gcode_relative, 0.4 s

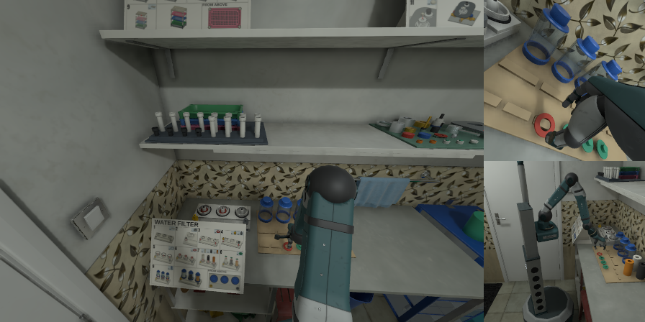R 454 -226 75, 0 0 -100, 85 -53 0, 35, tips 15 12 124, 15 81 126, 6 44 74. Base. Camera 27 149 847, 83 -23 -50, -27 -96 0

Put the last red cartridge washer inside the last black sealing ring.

G91 G1 X-0.1 Y1.4 Z-32.2 A0.0 B0.0 C0.0 S35.5
